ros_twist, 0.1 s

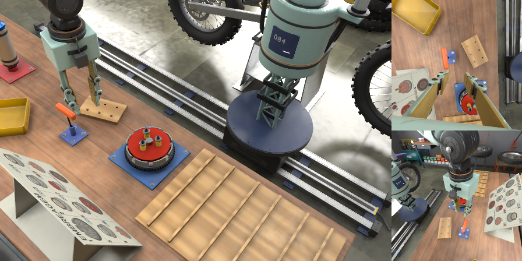R 999 -235 176, -1 1 -100, -97 26 1, 50. Base. Camera 1454 473 960, -55 -37 -75, -61 79 6

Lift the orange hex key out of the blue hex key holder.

twist: {linear: {x: 0.070, y: -0.119, z: -0.015}, angular: {x: -0.07, y: 0.02, z: 0.67}}
gripper: {position: 0.050}
cmd_vel: {linear: {x: 0.000, y: 0.000}, angular: {z: 0.00}}
